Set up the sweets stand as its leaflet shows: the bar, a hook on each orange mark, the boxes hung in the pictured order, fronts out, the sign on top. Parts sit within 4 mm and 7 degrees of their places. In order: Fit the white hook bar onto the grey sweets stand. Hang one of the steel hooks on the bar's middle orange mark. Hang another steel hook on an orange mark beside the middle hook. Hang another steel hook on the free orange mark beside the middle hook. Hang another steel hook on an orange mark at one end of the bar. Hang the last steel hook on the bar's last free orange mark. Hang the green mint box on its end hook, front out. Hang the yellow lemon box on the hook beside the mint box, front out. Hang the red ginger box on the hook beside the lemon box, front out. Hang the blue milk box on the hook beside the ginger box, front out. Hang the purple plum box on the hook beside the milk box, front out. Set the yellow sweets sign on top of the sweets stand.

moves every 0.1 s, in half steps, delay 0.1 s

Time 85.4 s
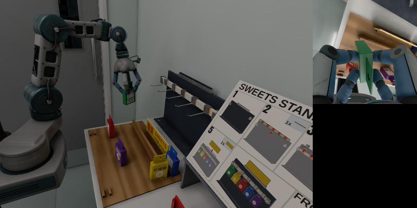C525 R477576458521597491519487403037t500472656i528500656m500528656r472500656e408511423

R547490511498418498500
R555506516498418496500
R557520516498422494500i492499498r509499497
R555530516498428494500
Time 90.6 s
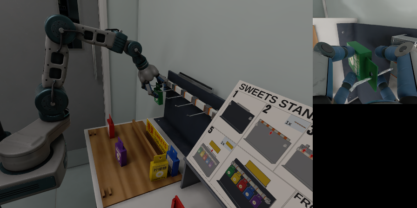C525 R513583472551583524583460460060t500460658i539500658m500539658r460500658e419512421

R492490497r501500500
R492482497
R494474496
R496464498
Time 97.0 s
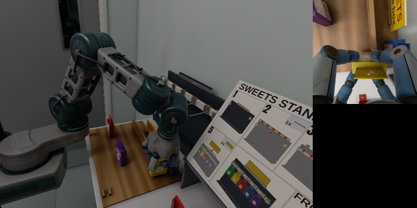C525 R514610374490596528590520460036t500473656i527500656m500528656r472500656e461520380

R495436514500510498500
R490440533500520496500
R482446559502534494500
R476454582501548490500
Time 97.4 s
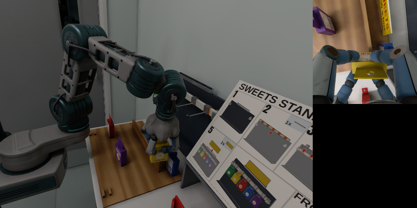C525 R512597381498596528583517447036t500473656i527500656m500528656r472500656e452515385

R475460594503558488500
R473462600503560490500
R479466600504560496500
R484470604506560500500
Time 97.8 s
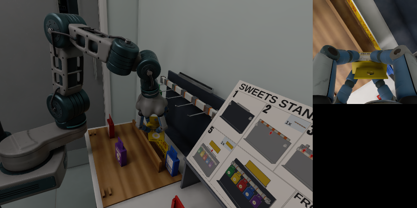C525 R508589402516595526554514417036t500473656i527500656m500528656r472500656e432510401

R488474607506560502500
R490476607504560504500
R492478607504560506500
R494482607505560508500
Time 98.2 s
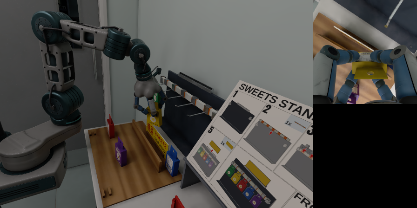C525 R506584424524595520512518402036t500473656i527500656m500528656r472500656e420510409

R498484602505558508500
R499486596503552508500
R500490576502540506500
R500494554500530502500
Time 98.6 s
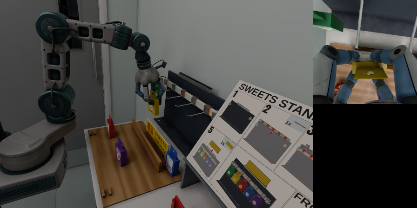C525 R506581444525596513474519405036t500473656i527500656m500528656r472500656e421511414

R500496528500516500500
hold
hold
hold
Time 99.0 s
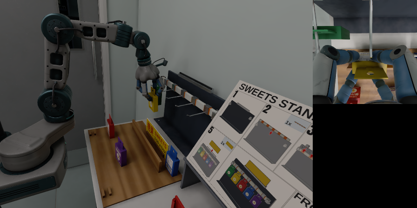C525 R506581448525596511467519408036t500473656i527500656m500528656r472500656e422511416

R514500505500498502500
R527498510498498502500
R529502510498498502500
R521504508
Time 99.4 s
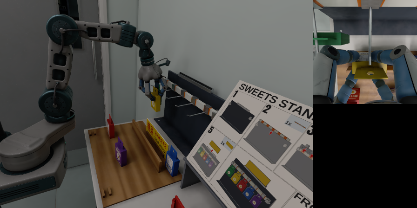C525 R510581449524597510468518407036t500473656i527500656m500528656r472500656e427512417

R517504507
R517504507502500496500
R515506507
R513506507502500496500
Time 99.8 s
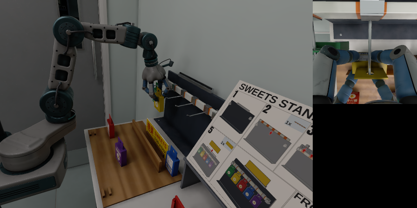C525 R513582451525596511468519407036t500473656i527500656m500528656r472500656e430513418

R519506507505500490500
R519504509507500485500
R519498511509500481500
R521498510512500477500
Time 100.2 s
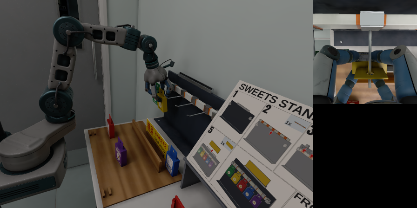C525 R518583453534593515471526408036t500473656i527500656m500528656r472500656e428512418

R523498510512500475500e472498502
R521498508510500475500
R513502507507500483500
R508506503503500492500
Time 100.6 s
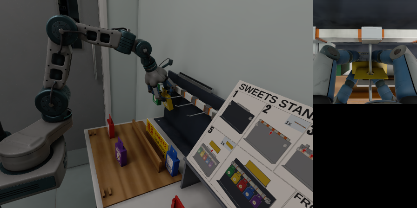C525 R522583455548585522476537410036t500473656i527500656m500528656r472500656e424512418

hold
hold
hold
hold
Rt500504499i493500498m500493498r507500498
